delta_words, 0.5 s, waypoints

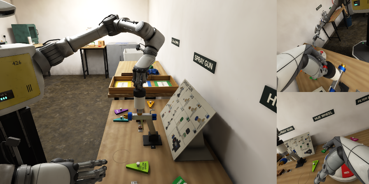R -166 396 362, 34 53 77, 94 -13 -32, 104, tips 9 -10 133, 25 112 135, 6 113 135, -11 113 131. L 5 271 688, -2 100 0, 48 2 88, 5, tips 16 -38 134, 26 -60 135, 6 -57 135, -11 -47 60. Base. Camera 596, 0 40 92, 100 1 0

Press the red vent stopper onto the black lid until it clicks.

R right 0t500500500i500500500m500500500r500500500 L down 1 open 2t500501500i500499500m500499500r500500500
